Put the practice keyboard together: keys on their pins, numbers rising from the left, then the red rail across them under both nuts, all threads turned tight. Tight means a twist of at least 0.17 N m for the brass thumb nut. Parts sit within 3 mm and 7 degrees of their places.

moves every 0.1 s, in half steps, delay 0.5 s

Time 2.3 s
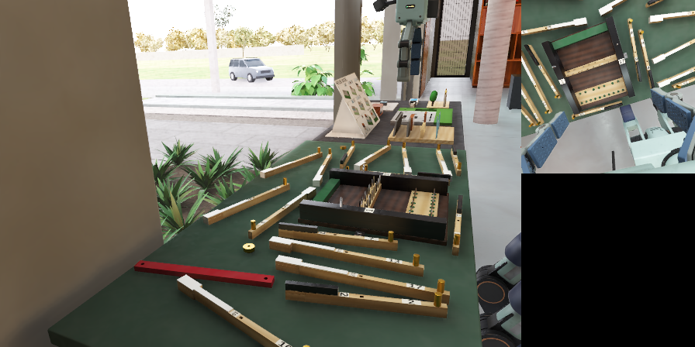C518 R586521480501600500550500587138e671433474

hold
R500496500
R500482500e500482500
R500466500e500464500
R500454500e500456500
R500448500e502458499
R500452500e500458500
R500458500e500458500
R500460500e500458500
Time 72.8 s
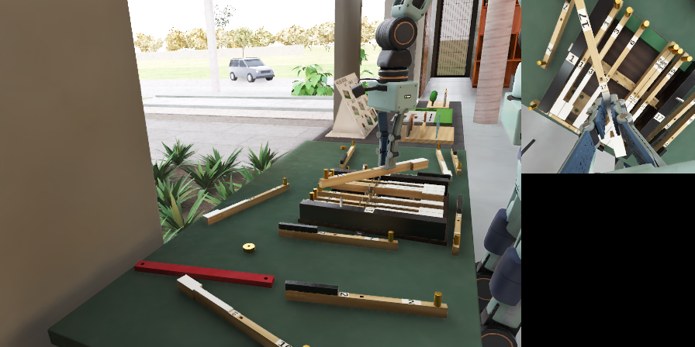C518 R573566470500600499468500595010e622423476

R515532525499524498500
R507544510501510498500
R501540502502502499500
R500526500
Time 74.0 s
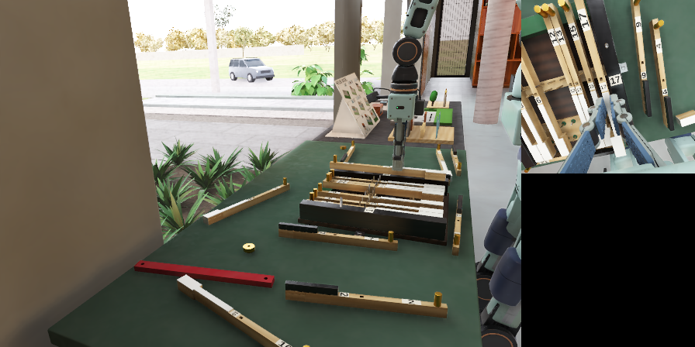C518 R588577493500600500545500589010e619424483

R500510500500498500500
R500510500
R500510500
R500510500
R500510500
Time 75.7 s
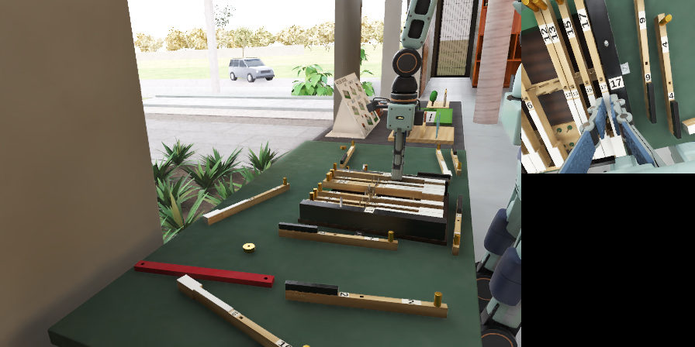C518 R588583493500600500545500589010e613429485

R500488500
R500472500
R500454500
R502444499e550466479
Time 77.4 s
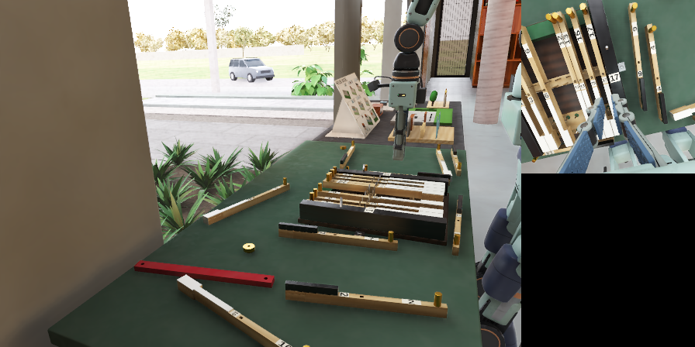C518 R588569493500600500545500589016e626420481

B499527500
B499530500
B499532499
B499535499
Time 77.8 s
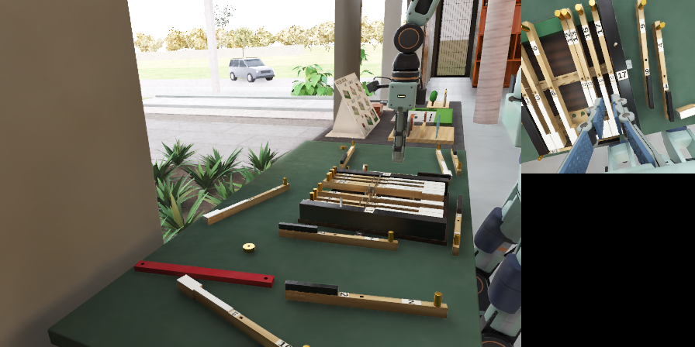C518 R586569488500600500545500589016e624420477

B498536500
B498537500
B498536500
B499536500
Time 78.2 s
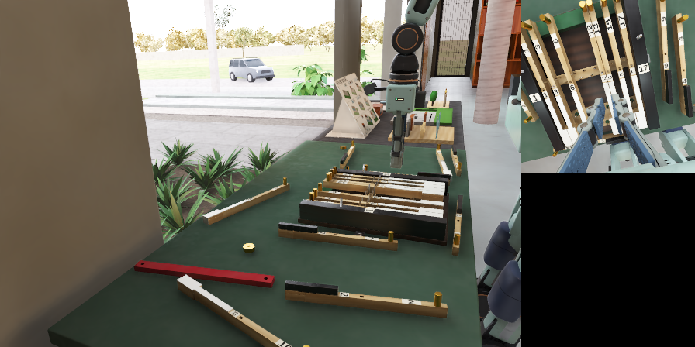C518 R581569476500600500545500589016e619420466

B499536500
B499535500
B498532499
B498530499
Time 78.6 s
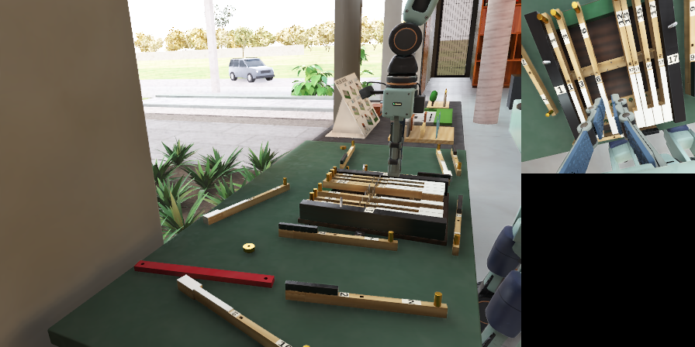C518 R574569460500600500545500589016e611420448

B499527500
B499524500
B499520500
B499516500
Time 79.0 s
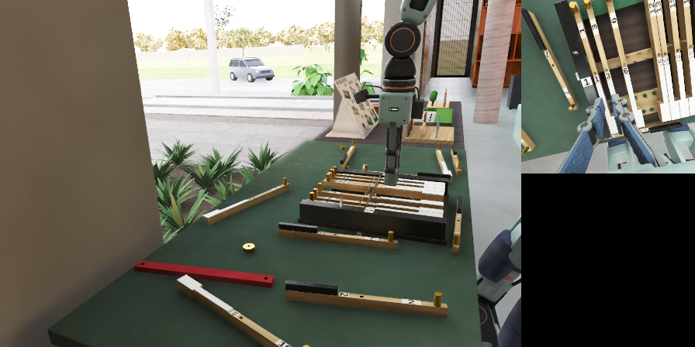C518 R568569447500600500545500589016e606420437

B500512500
B500508500
hold
hold
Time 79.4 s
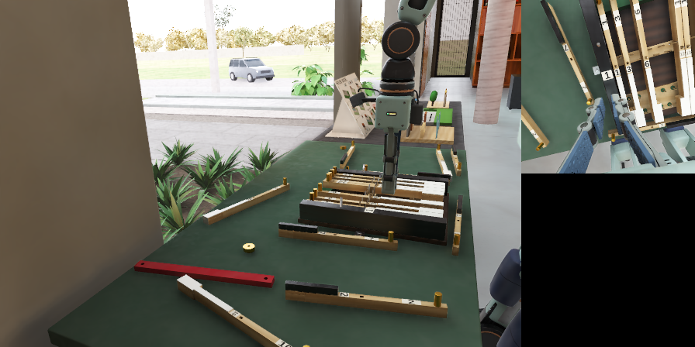C518 R563569436500600501545500589016e601420424

hold
hold
hold
R490500507500506500500
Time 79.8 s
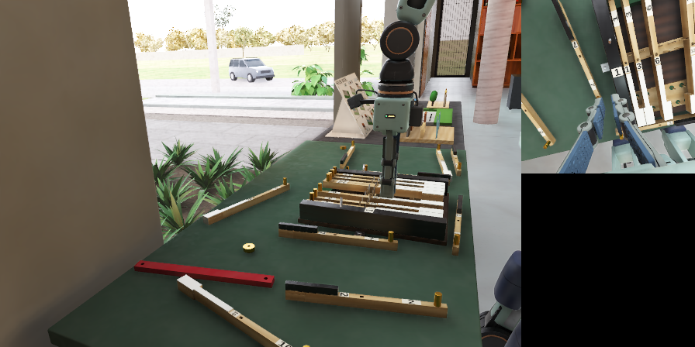C518 R561569433500600501545500589016e599420421

R477500515500516500513
R458500529500530500500
R437500541500544500500
R416500555498558501500
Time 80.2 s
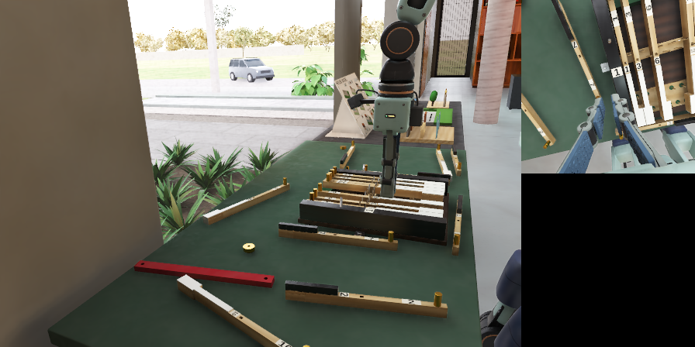C518 R562569433500600500545500589016e599420421

R403502563498568501500
R396506567500574500500
R396510567501574502500
R394516567501574502500
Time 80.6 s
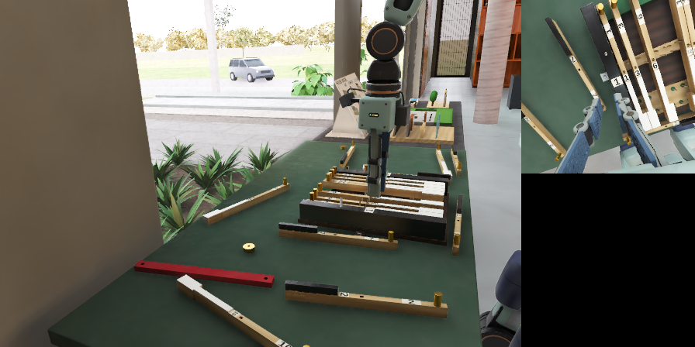C518 R553569439500600501564500577029e594423422

R395522569501572502500
R393530570501574502500
R394534567501574502500
R396534567501572502500
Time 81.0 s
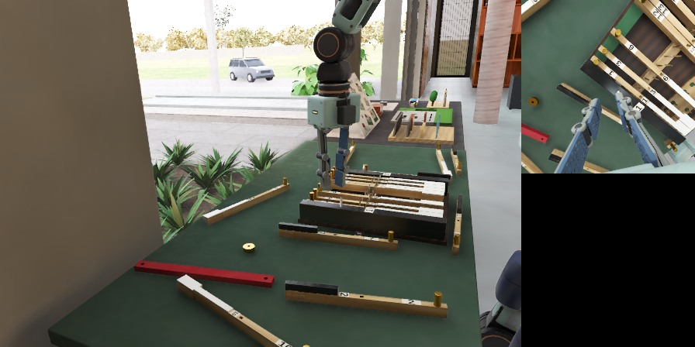C518 R533570451501600500592499539029e583431423

R396532567501572504500
R409528559501564504500
R428520547501550504500
R451512533501534504500
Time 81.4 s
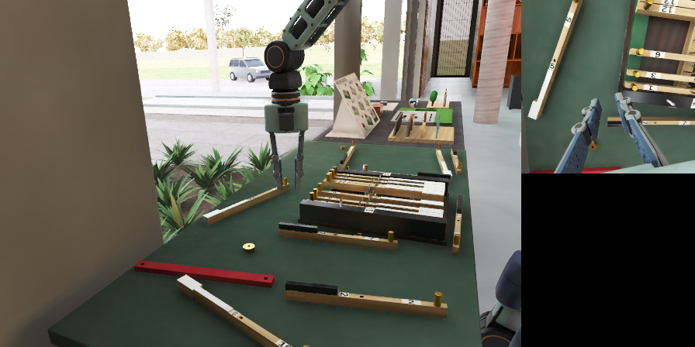C518 R508576468501600500597499478029e564454427

R471508521501520504500
R484504511501510502500
hold
hold
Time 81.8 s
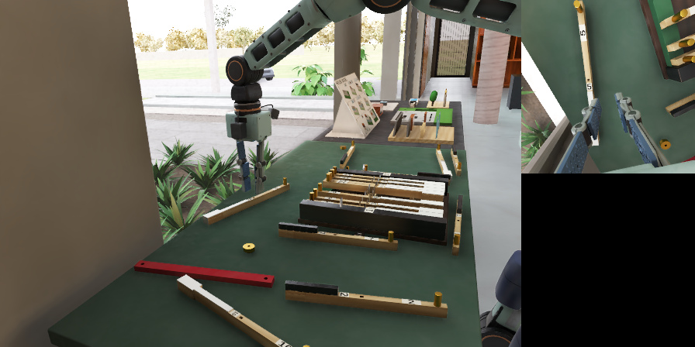C518 R490582480502600500579499439029e556473434

hold
R500504500
R498510501
R498518501500502500500
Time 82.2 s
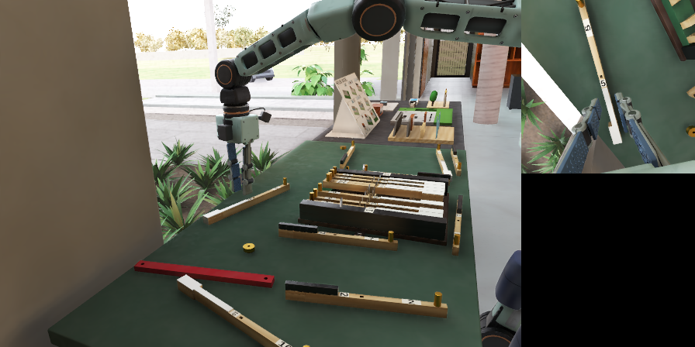C518 R484584484501600500570499428029e554485440

R499524502
R499528502
R498528501
R498520501
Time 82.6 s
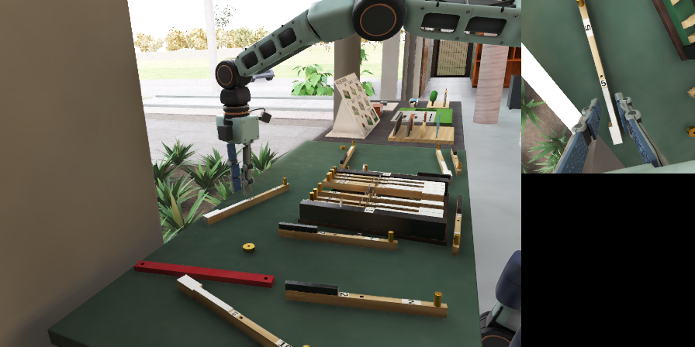C518 R484585484500600500570500428029e554485440

R500514500
hold
hold
R500498500501500502471
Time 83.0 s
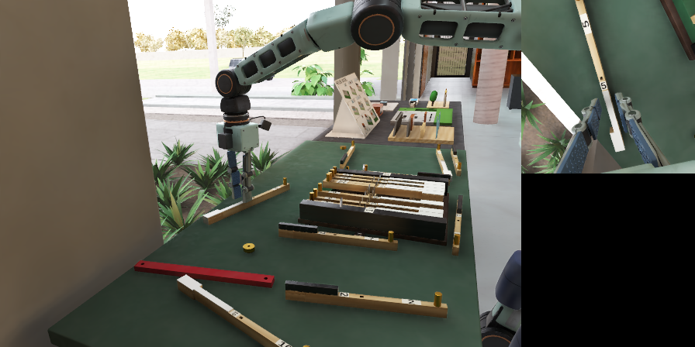C518 R484590484501600500569500428029e553489441

hold
hold
hold
hold
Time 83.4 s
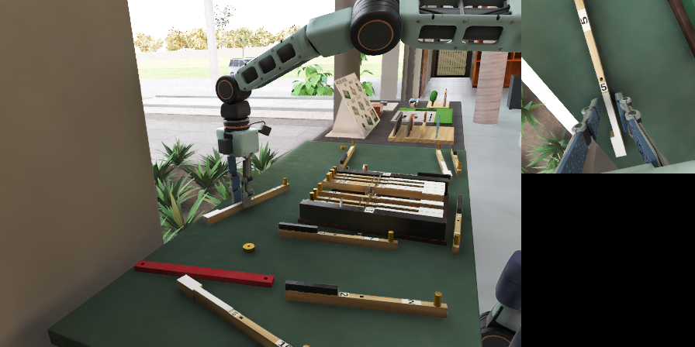C518 R484592484500600500569500428029e553491441

hold
hold
hold
R512488497500494500500
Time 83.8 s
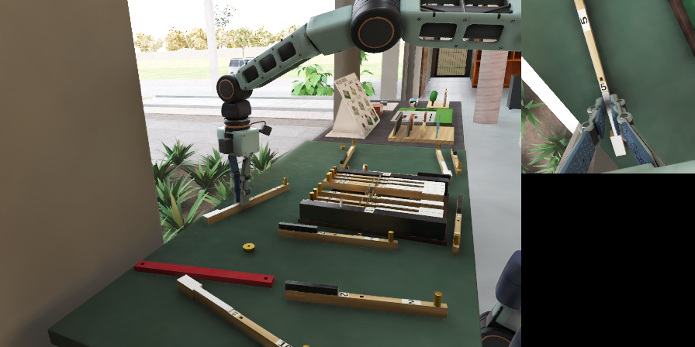C518 R484592484500600500569500428011e553490441

R525472493500486500500
R544444487499472498500
R565424481499458498500
R588416473501444498500e541368455
R605422468501436498500e555370459
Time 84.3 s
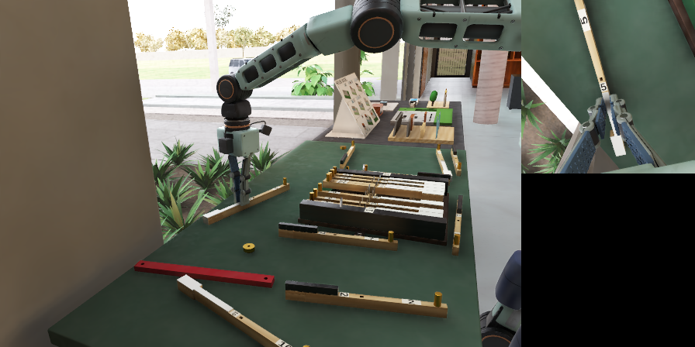C518 R484591484500600500570500429010e553488440

R615440465501430496500
R617464467499428496500
R615484467499426496500
R615496467501428496500
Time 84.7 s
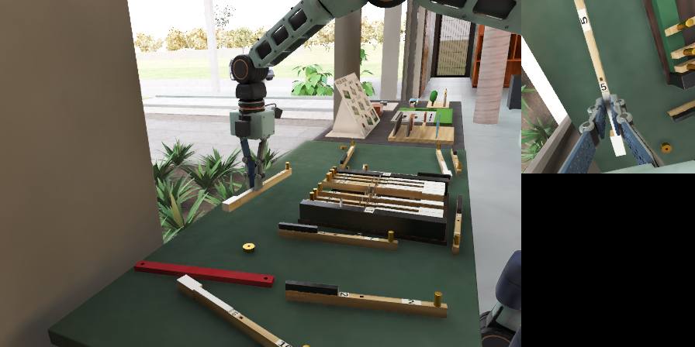C518 R498577480499600500588501453010e559463433

R617500467501428498500
R614500468499428498500
R615500467499426498500
R612500468501428498500
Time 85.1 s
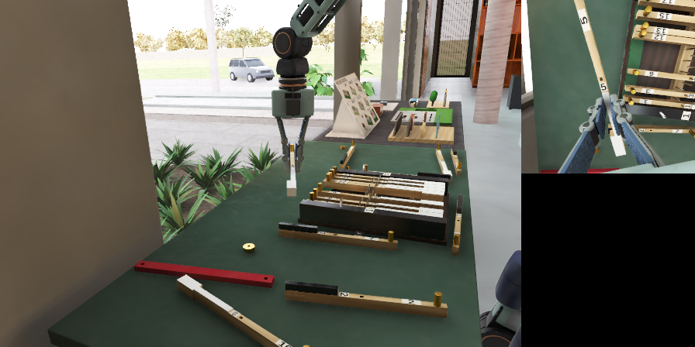C518 R523568472499600500600501506010e574440429

R602500471501436498500
R588504475499446496500
R567516481499458496500
R546526487499470498500
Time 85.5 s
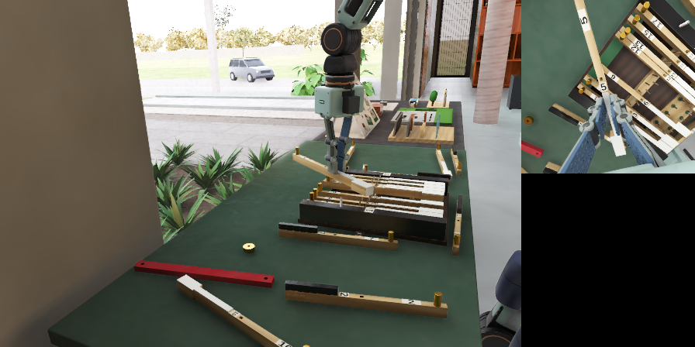C518 R548568465499600500582501558010e590427432

R523528493499484498500
R510524497
R502514499
R500504500
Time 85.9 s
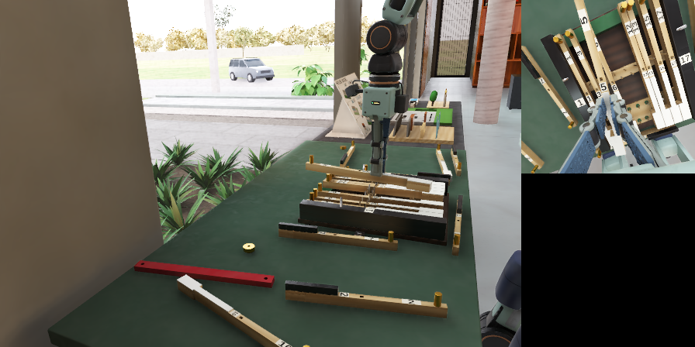C518 R566568459500600500554500584010e600421434

hold
hold
hold
hold
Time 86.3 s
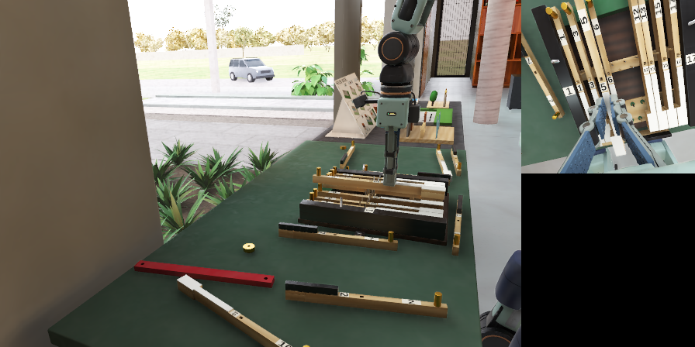C518 R571574458501600500545500590010e598422437

R498504501
R498508501
R498510501
R500510500
R500510500
R500510500
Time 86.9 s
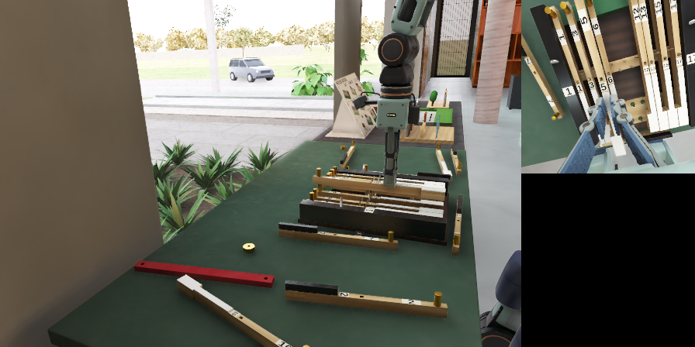C518 R571574458500600500545500589010e598423437

R500512500
R500512500
R500510500500498500500
R500510500
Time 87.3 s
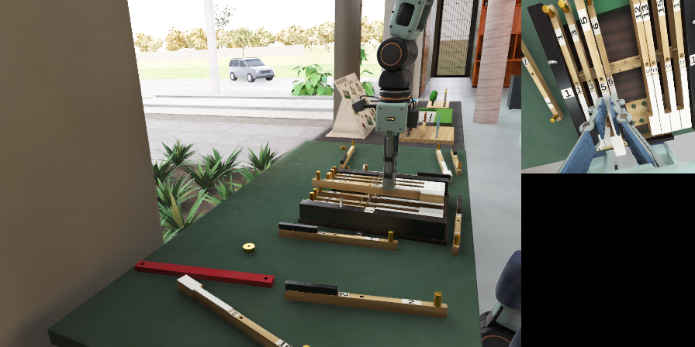C518 R571576458500600500545500589010e596424438

R500510500501500502500
R499510498501502502500
R501510498500502500500
R500510500
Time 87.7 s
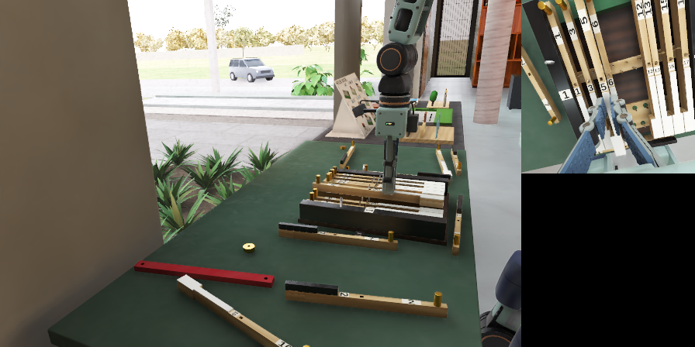C518 R571579458501600500545500590010e594426440

R499510502
R501510502
hold
hold
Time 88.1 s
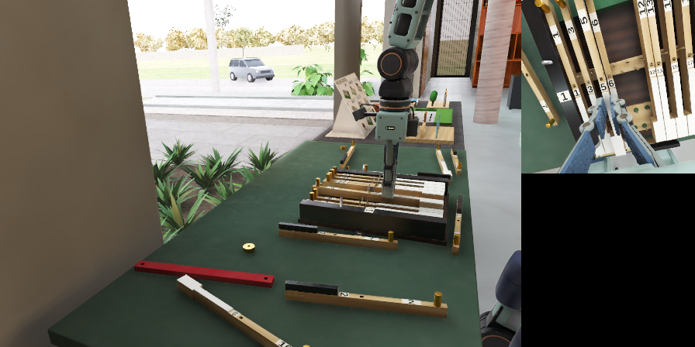C518 R571581458500600500545500589010e593427441

hold
R500500500500500500510
R500500500500500500505
hold
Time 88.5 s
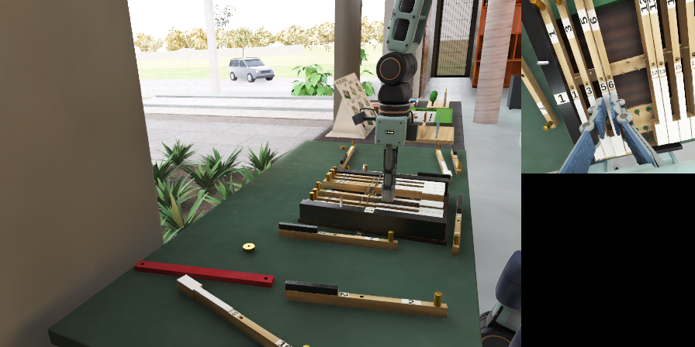C518 R571583458500600500545500589010e591429443

hold
R500492500
R502480499
R509464508500504500514
R518452520500510500500
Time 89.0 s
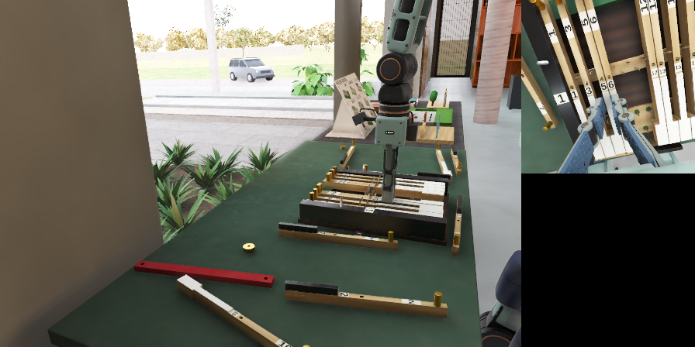C518 R571583458500600500545500589015e591429443

R532456539500518500500
R550474559500528500500
R566490577499538498500
R575498589499544498500
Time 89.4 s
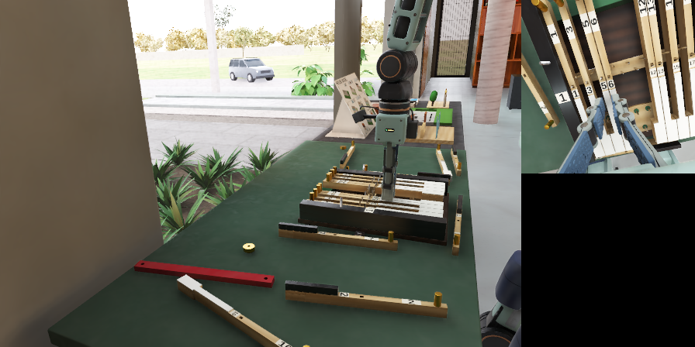C518 R571581458500600500545500589015e592427442

R581500594502546499500
R583502595502548499500
R581502594500546500500e517512545
R581500595500546500500e515514546
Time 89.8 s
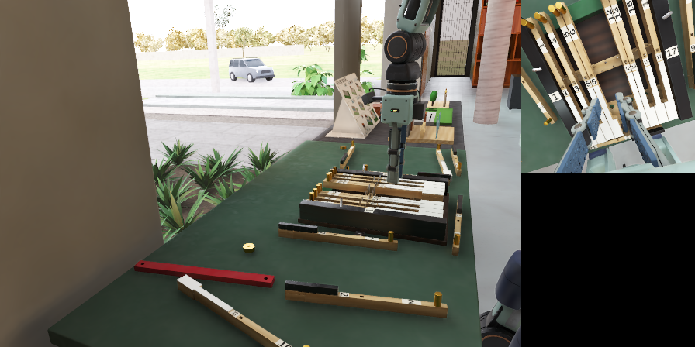C518 R580573468500600500560500580029e604421444

R581500595501548498500e518516547
R583500593501548498500e518520549
R581500594502546499500
R583500595502546499500
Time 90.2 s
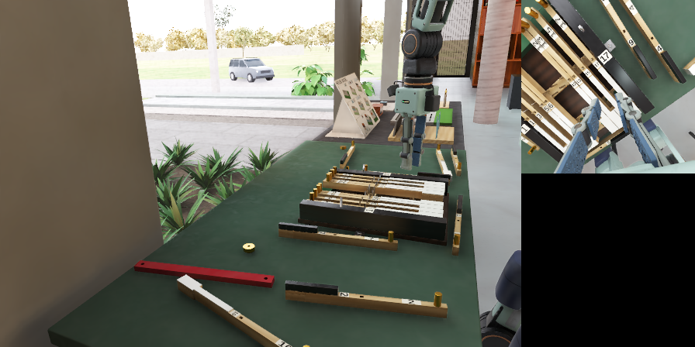C518 R597572488500600499584501554029e610423455

R581504594501546498500
R578508592502546499500
R574520583502542499500
R566538573502538499500
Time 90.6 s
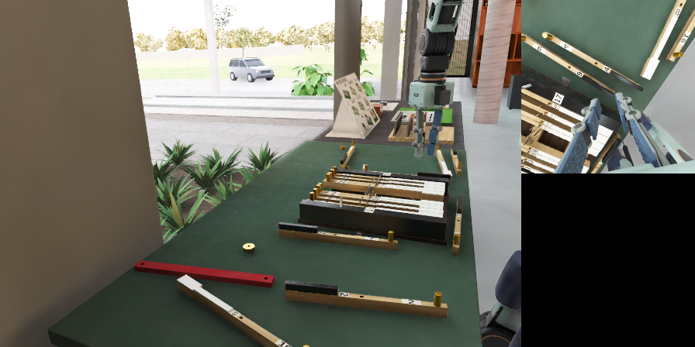C518 R615572509500600499598500521029e614427466

R544544554502528499500
R527536536502516499500
R514520519502508499500
R505508505
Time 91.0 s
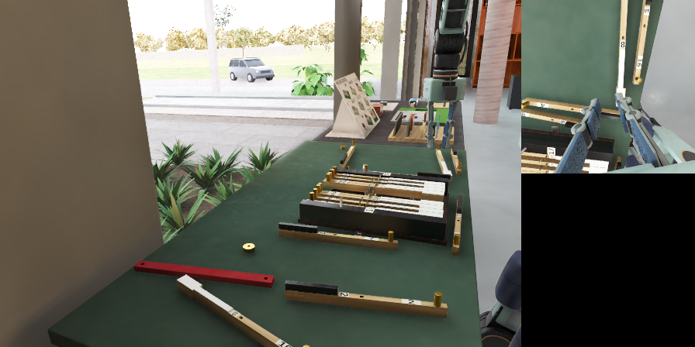C518 R633574529500600499599500486029e618436479

hold
hold
R498500501500500500500
hold
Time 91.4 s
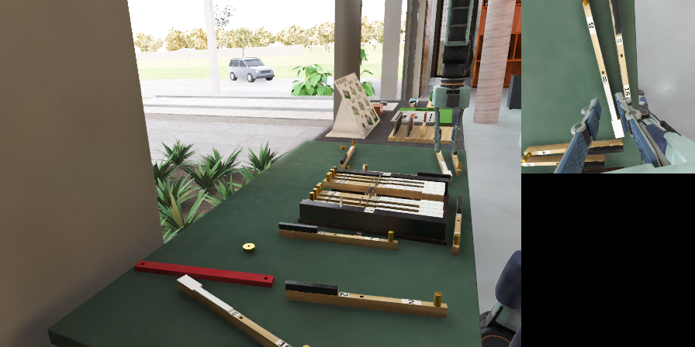C518 R642582540500600499595500468029e621445488

hold
R500504500
R498512501
R498522499
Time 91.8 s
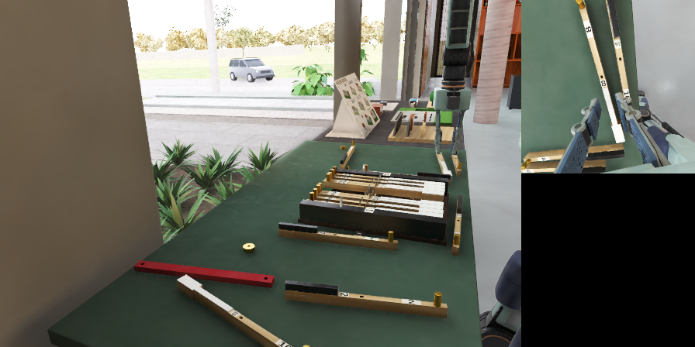C518 R643583540500600500594500467029e621445488

R498528499500502500500
R498530499
R498530501
R500524500
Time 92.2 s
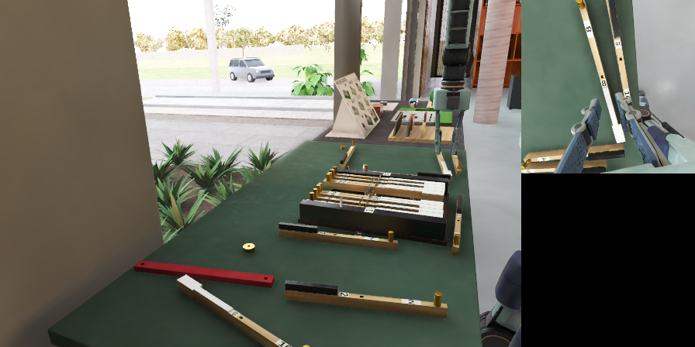C518 R642583540500600500594500467029e621445489

R500514500
R499506498
hold
hold
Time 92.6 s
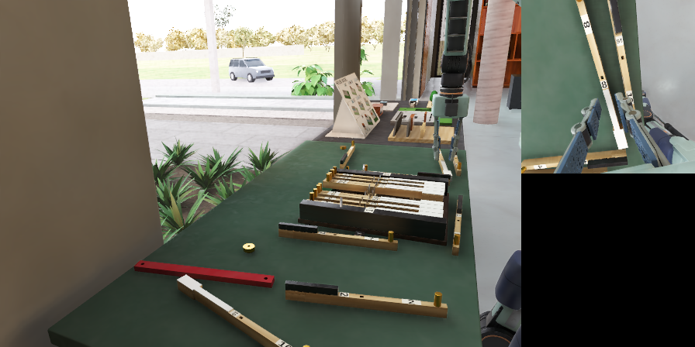C518 R642589540500600500594500466029e621450492

R500500500500500500471
hold
hold
hold
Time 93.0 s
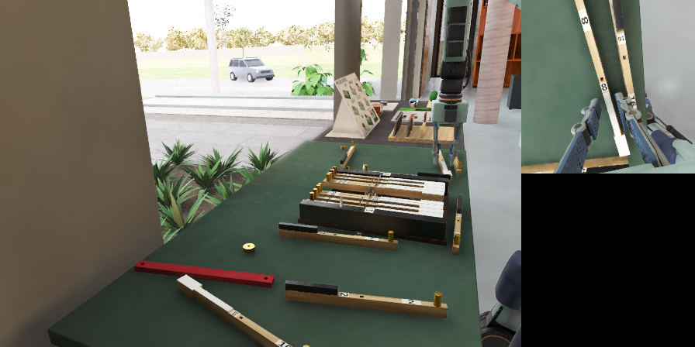C518 R642592540500600500594500466029e621451493

hold
hold
hold
hold
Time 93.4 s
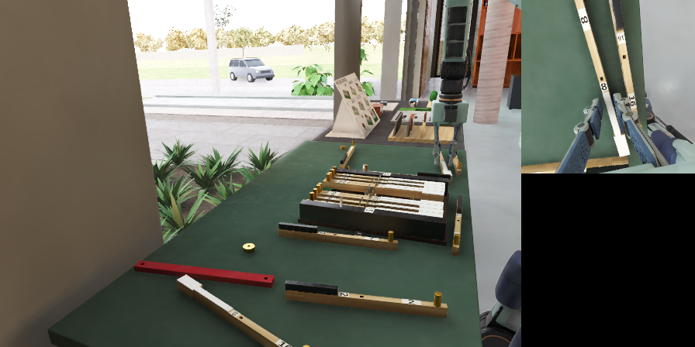C518 R642592540500600500594500466011e621451493

R500488500
R500472500
R500446500
R500426500
R496418493500496500500
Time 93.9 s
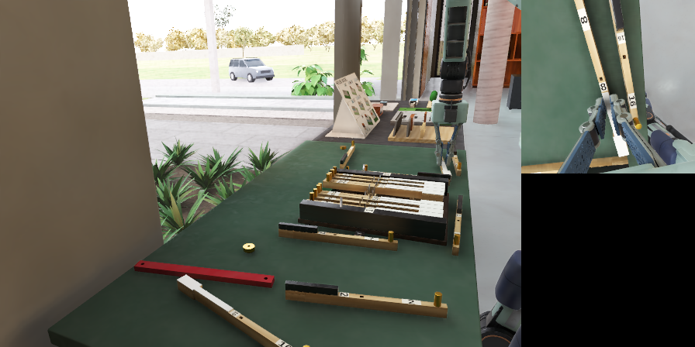C518 R642592540500600500594500466010e621451493

R487418485500492500500
R472434468500482500500
R457458452498472499500
R440478436499464498500
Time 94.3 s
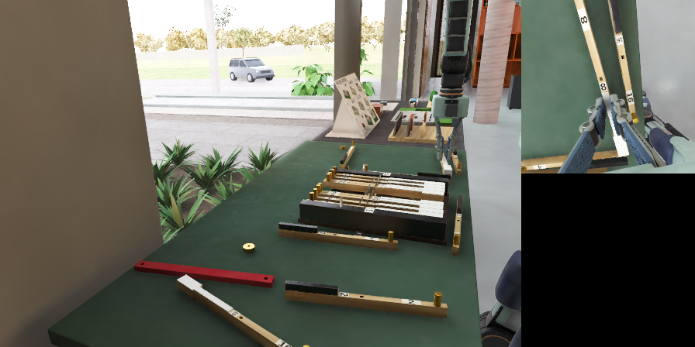C518 R642584540500600500594500466010e620444487

R430494422498458501500
R424500416498452501500
R422500414500450500500
R419500411500450500500
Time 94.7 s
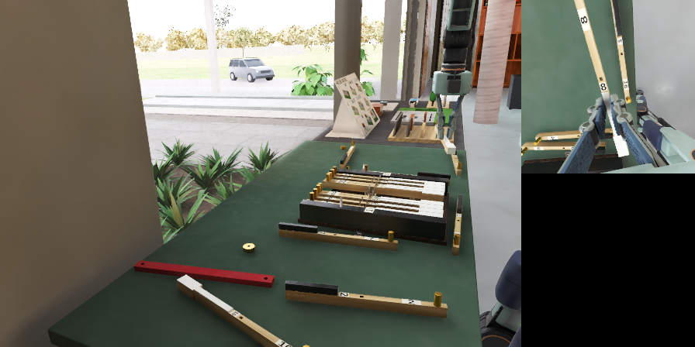C518 R639569536500600500596501473010e620435479

R421500412498452501500
R422500414498452501500
R419500413498450501500
R420500410498450501500
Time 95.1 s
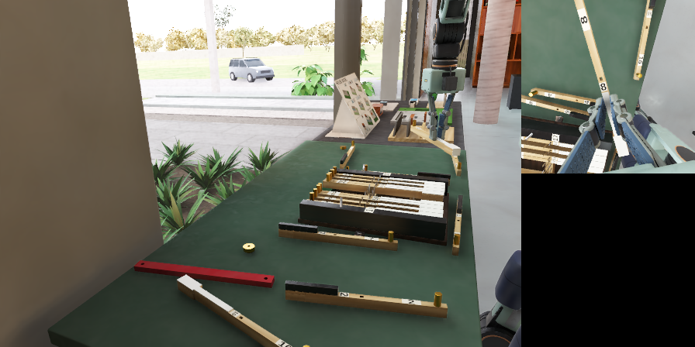C518 R624566520500600500600500504010e617427466

R423500412498452501500
R421500412500452500500
R424500416500454500500
R432506422498458501500e475500470
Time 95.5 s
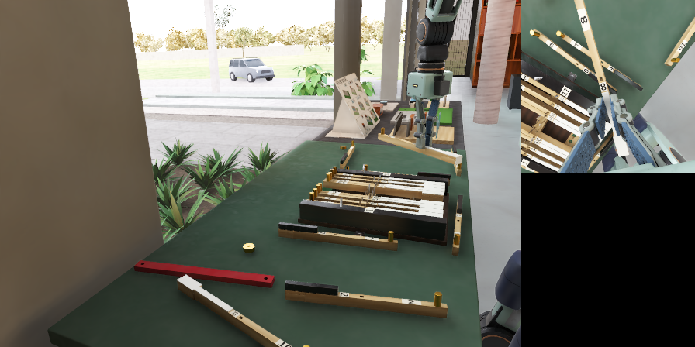C518 R607566501500600500591500541010e614421455

R445516437499464502500e470506483
R459532458499474502500e465516502
R473544472498484501500
R486538487
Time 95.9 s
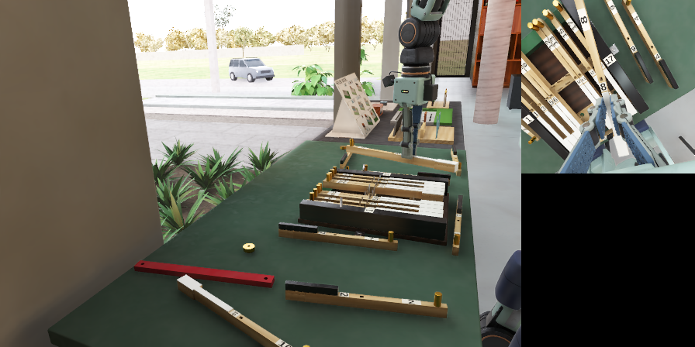C518 R589566482501600501570499572010e610419445

R497526497
hold
hold
R500500500
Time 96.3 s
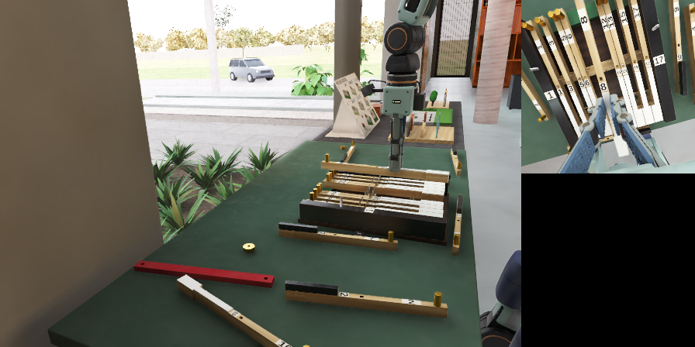C518 R577570468501600501547499588010e603421440

hold
hold
R500502500
R500506500501498502500
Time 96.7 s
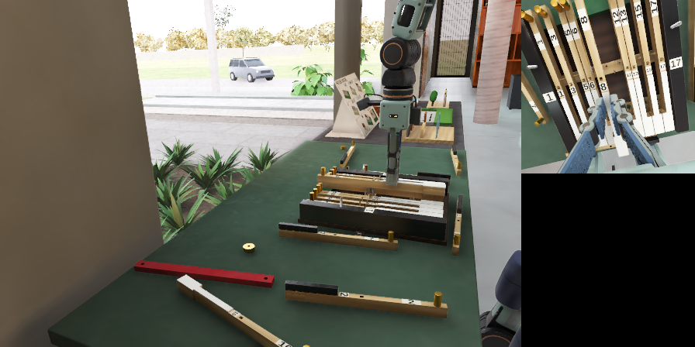C518 R575576466501600500545500589010e598424444

R498510501
R501510502
R500510500
R500510500
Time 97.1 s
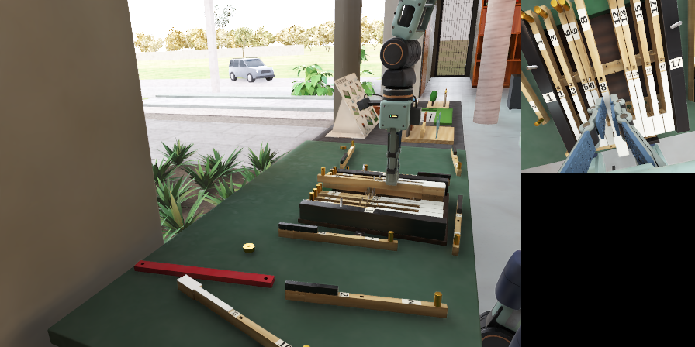C518 R575576466501600500545500589010e598424444

R500510500
R500510500
R500510500
R500510500
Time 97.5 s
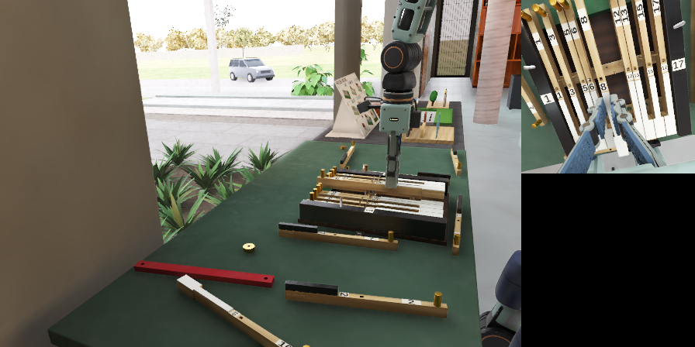C518 R575578466500600500544500590010e597425445

R500508500
R500508500
R500510500
R500510500
